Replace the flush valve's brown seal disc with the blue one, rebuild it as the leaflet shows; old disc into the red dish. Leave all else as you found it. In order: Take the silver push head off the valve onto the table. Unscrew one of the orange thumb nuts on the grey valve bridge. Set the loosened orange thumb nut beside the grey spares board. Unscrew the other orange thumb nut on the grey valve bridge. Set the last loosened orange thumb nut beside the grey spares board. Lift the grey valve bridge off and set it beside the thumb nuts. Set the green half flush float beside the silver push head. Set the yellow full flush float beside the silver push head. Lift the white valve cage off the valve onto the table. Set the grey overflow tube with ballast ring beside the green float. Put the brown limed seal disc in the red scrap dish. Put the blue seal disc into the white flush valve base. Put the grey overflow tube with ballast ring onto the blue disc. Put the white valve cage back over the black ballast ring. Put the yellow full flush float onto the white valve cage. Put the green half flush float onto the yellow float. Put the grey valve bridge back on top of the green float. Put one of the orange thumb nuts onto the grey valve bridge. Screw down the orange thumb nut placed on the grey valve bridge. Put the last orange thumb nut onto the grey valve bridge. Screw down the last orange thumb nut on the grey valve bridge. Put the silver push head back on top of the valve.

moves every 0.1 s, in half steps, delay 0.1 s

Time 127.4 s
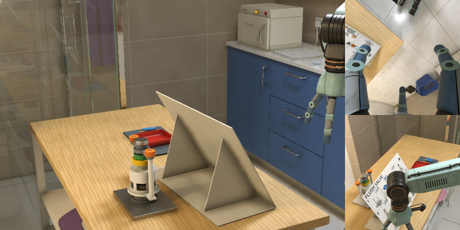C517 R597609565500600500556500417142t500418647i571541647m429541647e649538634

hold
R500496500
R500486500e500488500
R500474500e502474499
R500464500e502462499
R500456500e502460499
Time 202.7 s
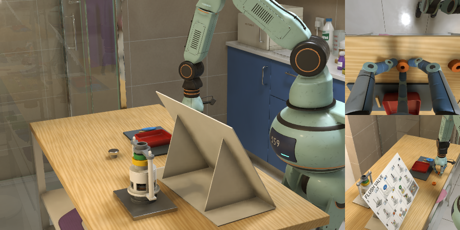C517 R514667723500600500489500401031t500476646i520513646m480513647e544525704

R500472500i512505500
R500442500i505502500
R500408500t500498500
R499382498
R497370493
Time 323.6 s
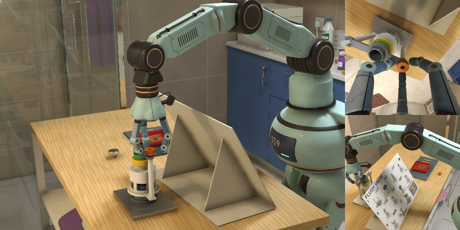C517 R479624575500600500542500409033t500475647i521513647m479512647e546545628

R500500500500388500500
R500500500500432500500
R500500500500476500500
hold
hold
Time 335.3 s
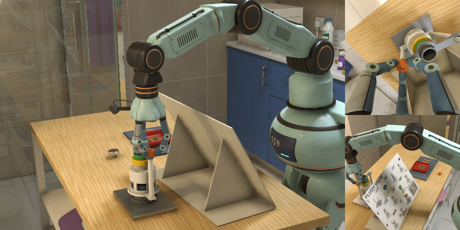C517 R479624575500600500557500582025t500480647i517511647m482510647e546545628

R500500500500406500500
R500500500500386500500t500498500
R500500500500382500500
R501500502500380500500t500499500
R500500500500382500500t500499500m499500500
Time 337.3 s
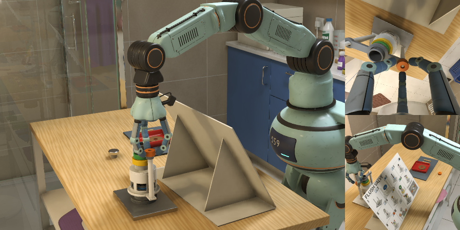C517 R479624575500600500550500413033t500476647i521512647m479512647e546545629

R500500500500382500500
R500500500500382500500
R500500500500390500500
R500500500500430500500
R500500500500476500500
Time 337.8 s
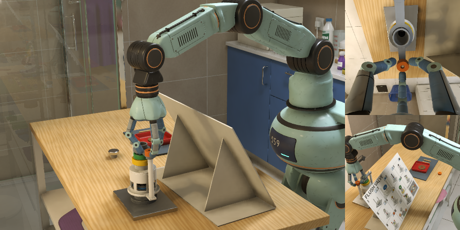C517 R479624575500600500600500500033t500476647i521512647m479512647e546545628

hold
hold
Rt500505500i495497500m505497500
R500498500500504500500
Rt500505500i495497500m505497500
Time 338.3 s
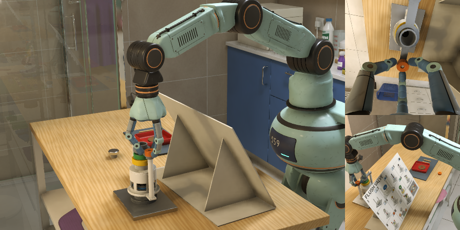C517 R479624575500600500600500503026t500479647i518511647m482510647e546545628

R500500500500504500500t500505500i499499499m506497499
Rt500503499i495497498m505498498
R500500500500510500500t500507496i488493494m510494494
R500500500500552500500t500509495i485492493m513492493
R500500500501596502500
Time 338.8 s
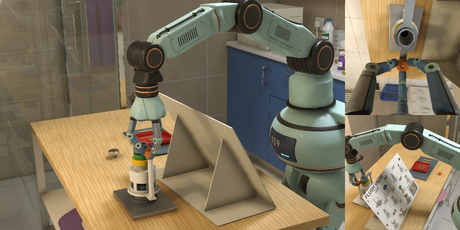C517 R479624575500600500599500485022t500481646i517509647m484510647e546545628

R500500500501614502500t500509496i485493493
R500500500500618500500t500510495i484492491m514491492
R500500500500620500500t500512494i482491490m515490491
R500500500500618500500i481491490m516490491
R499498498500618500500
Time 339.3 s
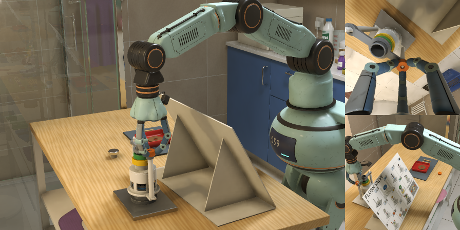C517 R479624575500600500532500405021t500482646i517509647m484509646e546545628

R499498498500620500500m516490491
R500498500500620500500
R500498500500620500500
R500498500500620500500
R500498500500620500500
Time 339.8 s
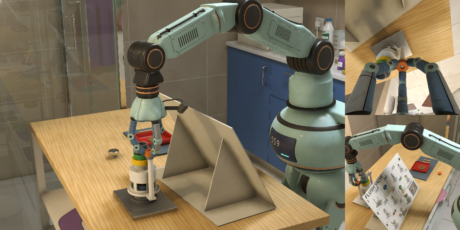C517 R479624575500600501429500430021t500481646i517509647m484509646e546545628

R500498500500618500500
R500498500500620500500
R500498500500620500500
R500498500500618500500
R500498500500618500500i481493491m515489491
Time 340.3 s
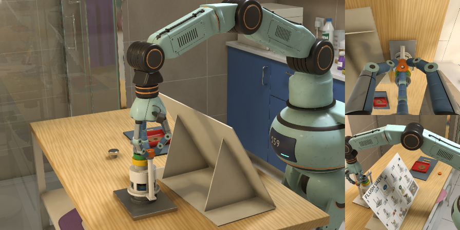C517 R479624575501600500406500534021t500482646i517508647m485510646e546545628

R500498500501618502500t500509496i485497494m509490494
R499498498501620502500t500510496i483498493m509487493
R500500500500500500500t500511495i480498492m509483492
Rt500512495i481499492m508480492
hold
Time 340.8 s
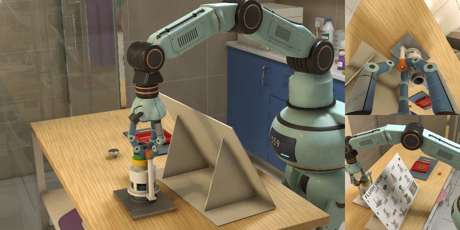C517 R479624575500600500429500571021t500481646i515508646m485512647e546545628

Ri485497493
hold
Ri487496494m511484492
Rt500506498i493499497m506493497
Rt500499500i500501500m499500500
R503498501t500498500i502501500m498501500
Rt500496500i503502500m496501500
Rt500492500i508505500m492502500
Rt500494500i508506500m492502500
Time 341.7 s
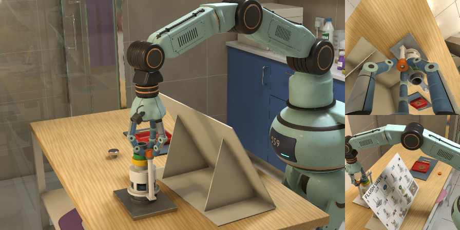C517 R479624575500600500429500570029t500477647i519510647m482514647e546545628

R501484502500490500500i505504500m495501500
R501458502500474500500m498500500
R502426510500464500500
R506398526500460500500m500499500
R510390552500460500500
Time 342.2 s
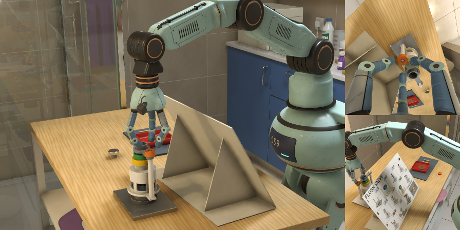C517 R480612577500600500416500555041t500472647i525514647m476515647e548538631

R517404578500460500500
R521422599502460499500
R526442612501462497500
R528462621501462497500
R529474629502460499500
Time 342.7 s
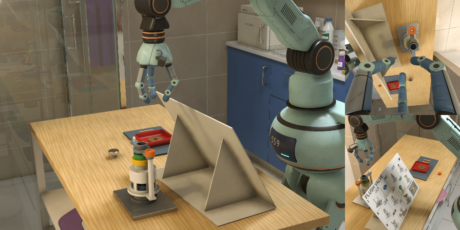C517 R485592598500600500403500524041t500472647i525514647m476514647e557519645

R529488629502460499500
R530498631502460499500
R529508629502462499500
R530514631502462499500
R529520629502460499500
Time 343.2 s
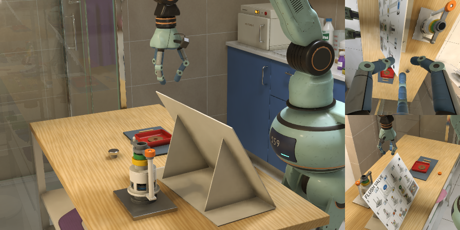C517 R494589636499600500401499483041t500472647i525514647m476514647e573502667

R529528629502460499500
R527534625502462499500
R528540622502462499500
R528546622502460499500
R528552621502460499500
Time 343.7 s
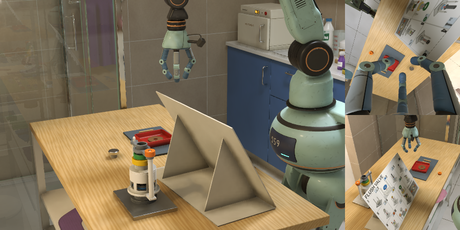C517 R501597666499600499413499451041t500472647i525514647m476514647e580498675

R526558617502460499500
R525566615502460499500
R523572609503462501500
R523580605503462501500
R522590597503460501500
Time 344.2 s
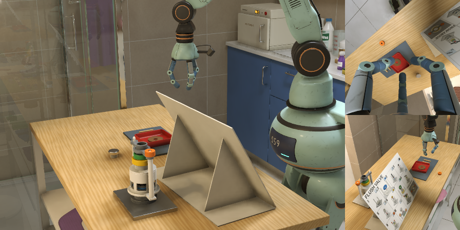C517 R509615700499600499439499420041t500472647i525514647m476514647e575500685

R519598589502460499500
R518606577502462499500
R515616563503460501500
R508614542503460501500
R505608524503460501500
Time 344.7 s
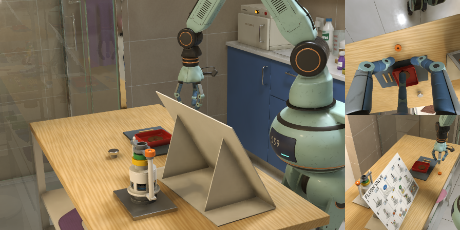C517 R514643721500600499473499404041t500472647i525514647m476514647e557512699

R504590509503462501500
R501566502503462501500
R500540500501470502500
R500516500
R500504500500498500500
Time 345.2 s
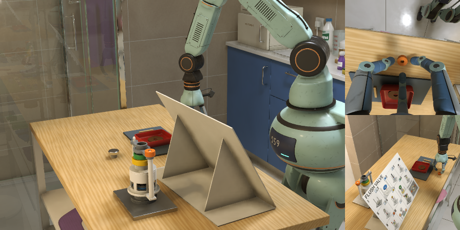C517 R514661723500600500505500400041t500472647i525514647m476514647e548521703

hold
R500500500t500502500i499499500m502499500
R500508500t500505500i495497500m505497500
R499520498t500505500
R498524496t500505500i495497500m505497500
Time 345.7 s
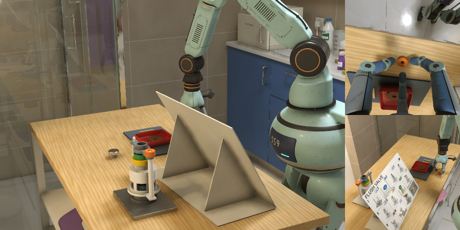C517 R514662723500600500505500400034t500475647i522513647m479513647e547522703

R499522498t500505500i495497500m505497500
R500514500t500505500i495497500m505497500
R500506500t500501500i495497500m503498500
Rt500503499i496497498m504497498
Rt500508496i490494494m511494494
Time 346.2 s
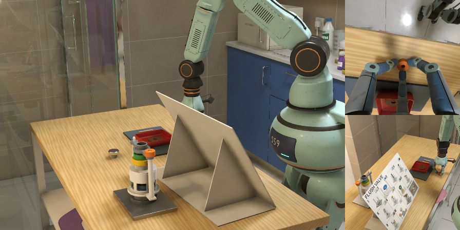C517 R514666722500600500505500400024t500480647i517510648m483510647e545524704

Rt500513494i484491491m516491491
Rt500513494i483491491m517491491
hold
hold
R500470500500486500500
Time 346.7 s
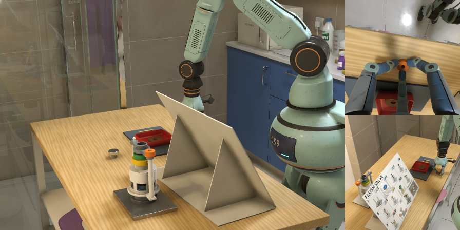C517 R514666722500600500505500400021t500482646i517509646m484509646e545525704

R500438500500474500500
R500402500500468500500
R499380498500468500500
R496368491500468500500
R491368478499468498500
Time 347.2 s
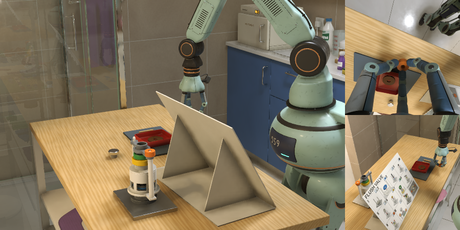C517 R514640721499600500532500405021t500482646i517509646m484509646e561509697

R481372458499468498500
R473382440499468498500
R468396422499468498500
R464408407499468498500
R459420394499468498500
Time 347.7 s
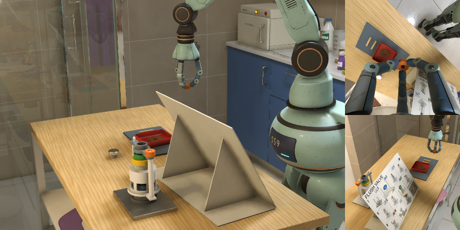C517 R508611707500600500556501417021t500482646i517510646m484509646e575500687

R454432387498468501500
R452444381498468501500
R452452377497466499500
R451464375497468499500
R450474373497468499500
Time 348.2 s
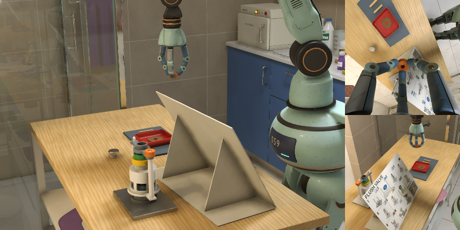C517 R496595676500600501578501438021t500482646i517510646m484509646e577499678

R451482369498468501500
R451490369498468501500
R450500371498468501500
R450510371498468501500
R450524371497468499500
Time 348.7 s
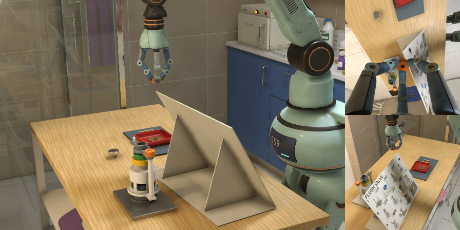C517 R482591641500600501593500464021t500482646i517510646m484509646e564507666

R452536373497468499500
R455554380498468501500
R458568392496470502500
R467584414496468502500
R478588440498468501500
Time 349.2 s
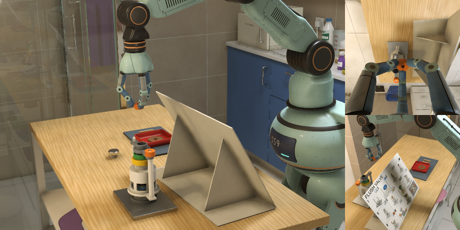C517 R469607608501600500600499496021t500482646i517510646m484509646e545530647

R487576469499468503500
R495558487499470503500
R498530496498482501500i484490491m517493491
R500510500
R500502500
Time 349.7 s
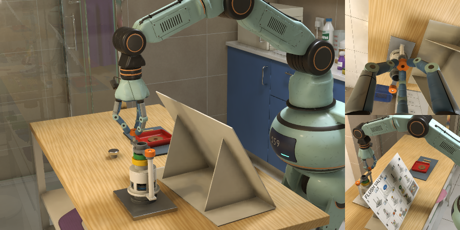C517 R467619604501600500599499516021t500482646i517509646m485509646e542536643

hold
hold
R499504498
R497508499
R497512499
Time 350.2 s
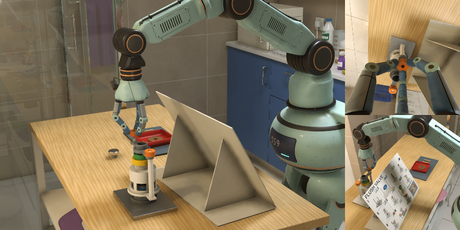C517 R467620604500600500599500516021t500482646i517509646m485510646e541537643

R500516500i483492490m516491491
R500516500
R500512500500508500500
R500506500500548500500
R500506500500592500500
